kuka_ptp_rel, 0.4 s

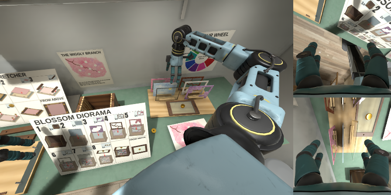R joints 84 84 -79 95 -90 95 43, 432 -475 998, 0 0 -100, -85 53 0, 103, tips 19 -59 132, 19 60 132, -19 60 132, -19 -60 132. L joints 102 64 -71 128 -67 109 -21, 338 216 1125, 0 0 -100, 0 -100 0, 112, tips 19 66 131, 19 -66 131, -19 -66 131, -19 66 131. Torso joints 708. Base. Head -36 51. Camera 114 -46 1402, 51 -38 -78, -59 -80 0

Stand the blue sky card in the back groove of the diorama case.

R: PTP_REL {A1 -1.11, A2 0.15, A3 -0.58, A4 0.67, A5 -0.22, A6 -1.67, A7 0.51}
R: GRIP(70.6)
R: SET_thumb({thumb_x 0.0, thumb_y 12.0, thumb_z 0.3})
R: SET_index({index_x 0.0, index_y -11.1, index_z 0.3})
R: SET_middle({middle_x 0.0, middle_y -11.1, middle_z 0.3})
R: SET_ring({ring_x 0.0, ring_y 11.1, ring_z 0.3})
